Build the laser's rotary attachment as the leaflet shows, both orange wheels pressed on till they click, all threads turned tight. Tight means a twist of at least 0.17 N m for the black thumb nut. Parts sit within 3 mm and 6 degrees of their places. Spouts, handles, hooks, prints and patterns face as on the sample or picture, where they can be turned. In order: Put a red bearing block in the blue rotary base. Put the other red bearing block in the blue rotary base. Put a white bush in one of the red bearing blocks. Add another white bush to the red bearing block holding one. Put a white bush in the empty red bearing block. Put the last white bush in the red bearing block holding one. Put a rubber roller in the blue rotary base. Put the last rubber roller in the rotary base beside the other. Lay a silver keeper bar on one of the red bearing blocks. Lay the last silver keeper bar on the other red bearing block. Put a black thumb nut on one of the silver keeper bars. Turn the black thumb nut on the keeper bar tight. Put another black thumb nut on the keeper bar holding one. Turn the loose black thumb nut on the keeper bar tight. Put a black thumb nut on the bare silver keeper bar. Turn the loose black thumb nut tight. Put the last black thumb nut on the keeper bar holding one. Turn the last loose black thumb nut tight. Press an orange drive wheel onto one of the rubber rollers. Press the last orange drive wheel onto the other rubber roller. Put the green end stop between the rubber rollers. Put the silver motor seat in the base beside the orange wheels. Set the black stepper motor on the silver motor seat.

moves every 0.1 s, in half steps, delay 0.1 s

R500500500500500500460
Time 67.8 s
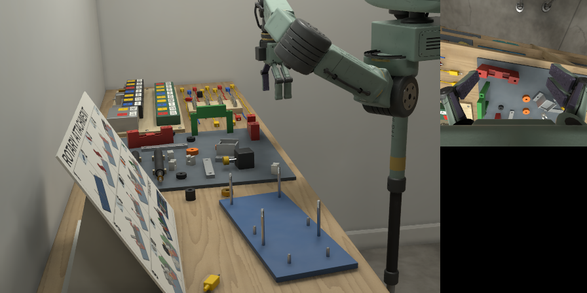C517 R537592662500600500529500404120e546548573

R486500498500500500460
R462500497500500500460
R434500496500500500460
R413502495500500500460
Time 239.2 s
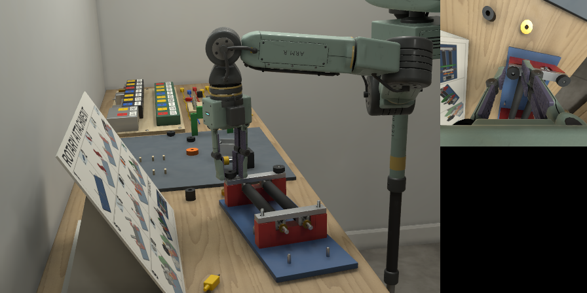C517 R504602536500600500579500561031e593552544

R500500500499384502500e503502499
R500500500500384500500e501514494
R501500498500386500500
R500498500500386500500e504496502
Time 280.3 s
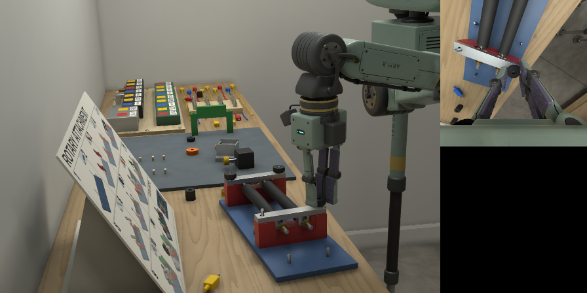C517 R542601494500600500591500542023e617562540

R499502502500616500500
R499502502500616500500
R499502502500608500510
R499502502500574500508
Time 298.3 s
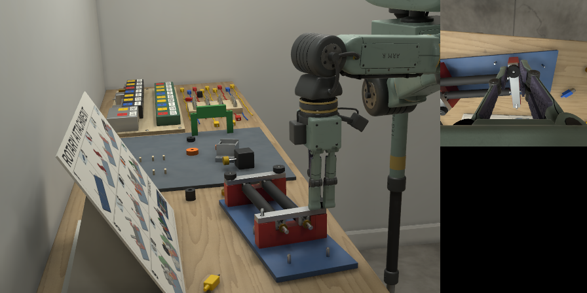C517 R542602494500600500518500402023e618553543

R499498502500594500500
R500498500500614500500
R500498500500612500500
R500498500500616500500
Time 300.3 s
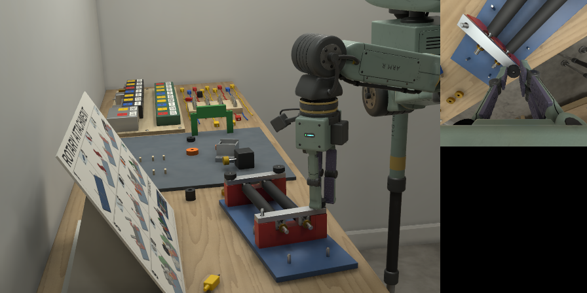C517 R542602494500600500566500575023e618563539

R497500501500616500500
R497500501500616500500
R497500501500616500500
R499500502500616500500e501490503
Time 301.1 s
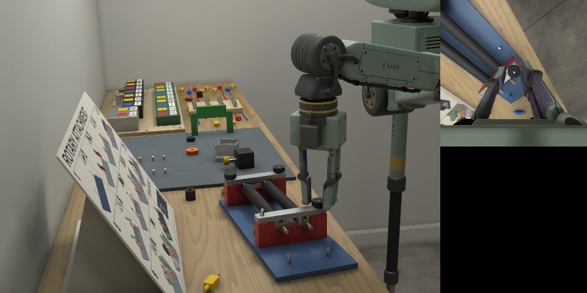C517 R542602495500600500586500449031e617563539

R500500500500488500500e501492503
R500500500500448500500
R500500500500410500500
R500500500500388500500
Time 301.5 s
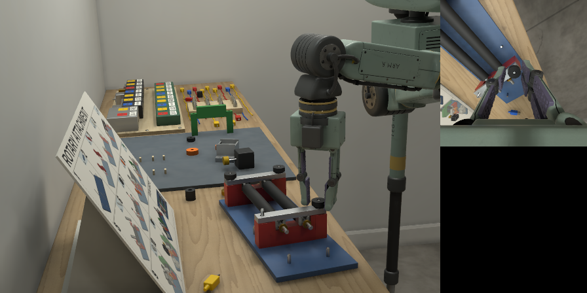C517 R542602495500600500598500479031e618561540

R500500500502384501500
R500500500502382501500
R501500498500384500500
R502500501500384500500
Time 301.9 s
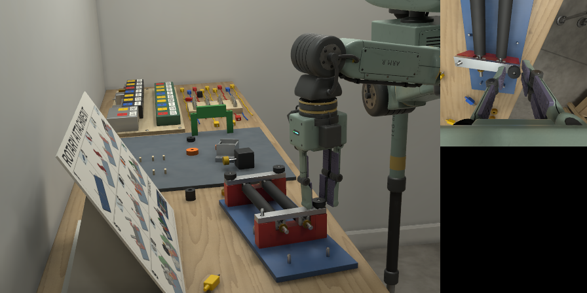C517 R542602495500600500581500559031e618558541

R500500500500386500500
R500500500500386500500
R500498500500384500500
R500500500500384500500
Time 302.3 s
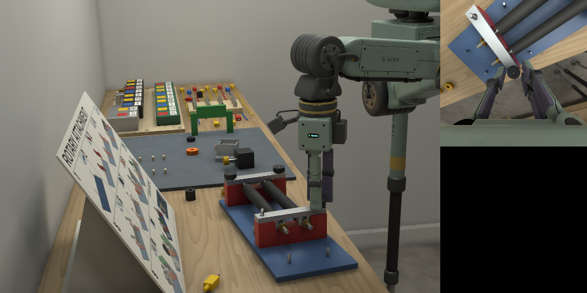C517 R542602495500600500512500599031e618555542

R500500500500384500500
R500500500500386500500
R500498500500386500500e502498501
R500498500500386500500
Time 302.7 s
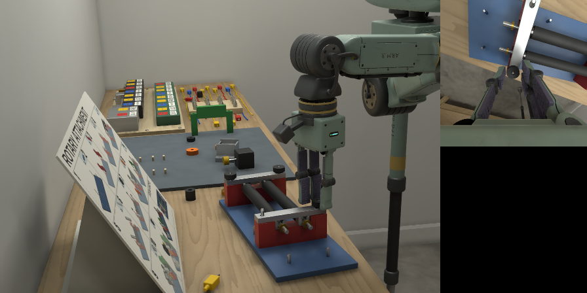C517 R542602495500600500435500576031e617552543

R500502500500384500500e503504499
R500500500500384500500e502502501
R500500500500384500500
R501500498500384500500e502500501
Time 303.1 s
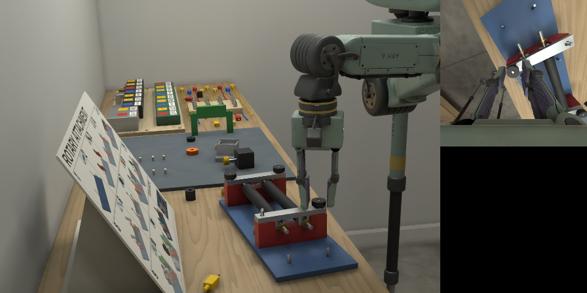C517 R542602495500600500400500503031e617552543

R500500500500384500500e502508496
R500500500502386501500
R500500500500384500500e500500500
R500500500500386500500e500502500
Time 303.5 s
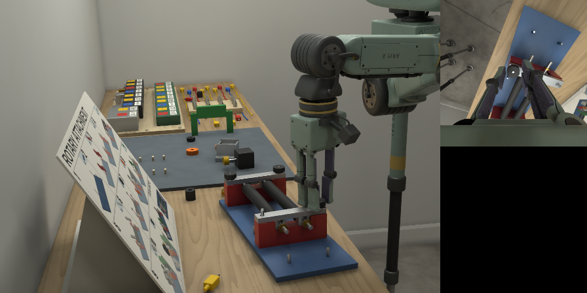C517 R542602494500600500431500428031e618552543

R500500500500386500500
R500500500500386500500e500500500
R499498502500390500482e502508496
R500502500500428500500
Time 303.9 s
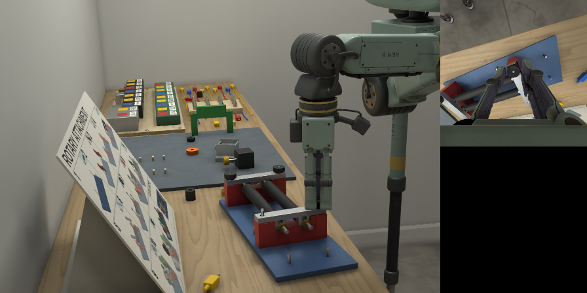C517 R542602495500600500505500400029e618553543

R501500498500468500500
hold
R500500500500502500500
hold
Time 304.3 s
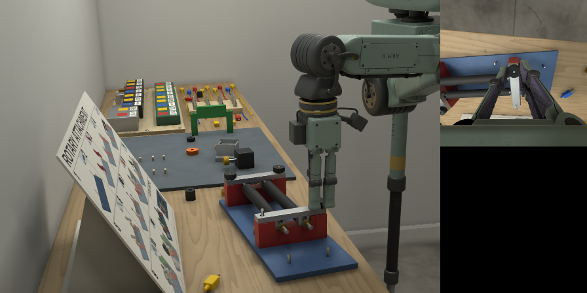C517 R542602495500600500518500402022e618553543

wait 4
R500502500
hold
hold
R500502500500544500500
R500502500500590500500
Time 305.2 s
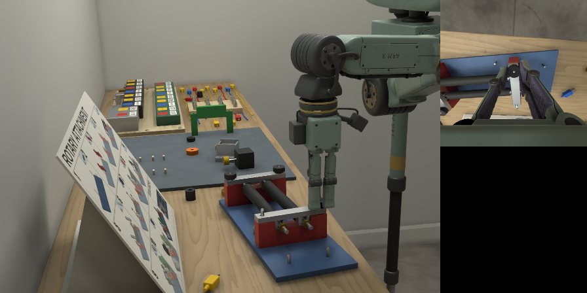C517 R542602495500600500507500400022e618553543

R500502500500612500500
R501502498500612500500
R501502498500612500500
R501502498500610500500
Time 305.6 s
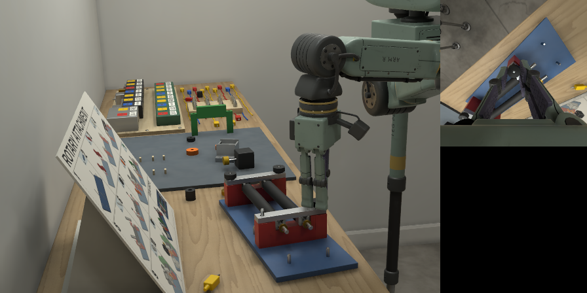C517 R542602495500600500433500426022e618557541

R498502499500612500500
R498502499500614500500
R498502499500614500500
R498502499499614502500
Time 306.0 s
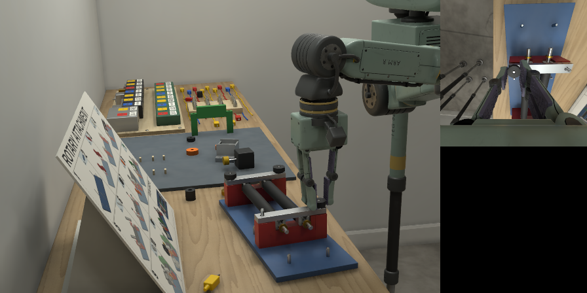C517 R542602495500600500400500496022e618560540

R498502499499614502500
R496502498499610502500
R496502498500614500500
R496502500499612502500
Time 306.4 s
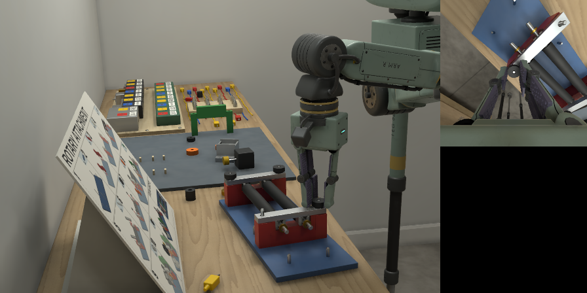C517 R542602495500600500429500570022e618562539

R496502500499612502500e502498501
R497502501499612502500
R497502501500610500500
R497500501500614500500
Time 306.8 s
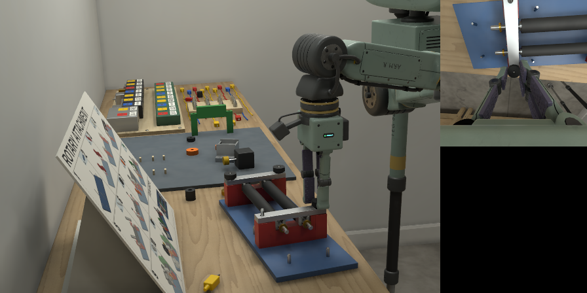C517 R542602494500600500501500600022e618563539

R497500503500612500500
R497500503500614500500e498502499
R497500503500614500500e500486504
R498500504500610500500
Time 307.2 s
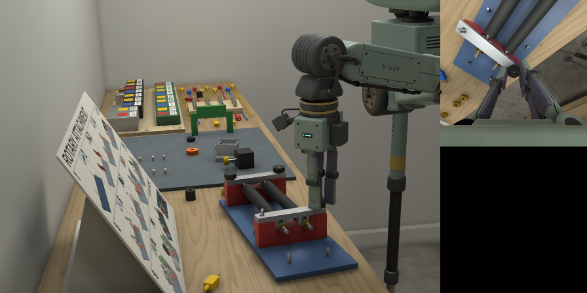C517 R542602494500600500572500569022e618563539

R498500504500592500500
R499500502500566500500
R499500502500538500500
hold
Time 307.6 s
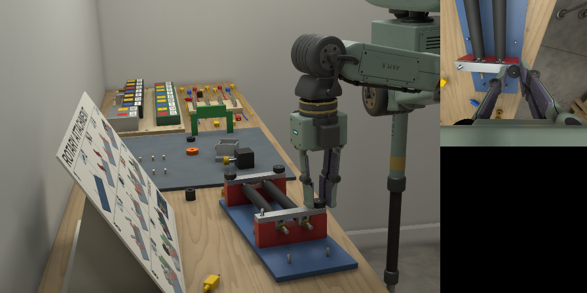C517 R542602495500600499596501527023e618563539

hold
hold
R500500500500512500500
R500500500500524500500
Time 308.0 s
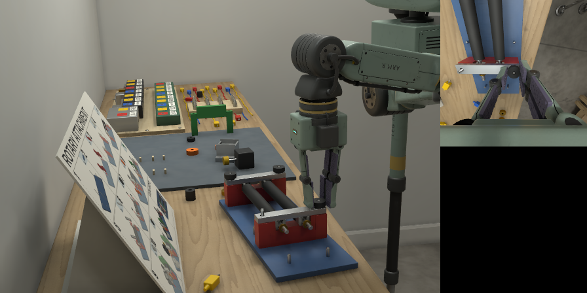C517 R542602495500600500597500523022e618563539

R500500500500540500500
R500500500500548500500
R498500499500534500500
hold
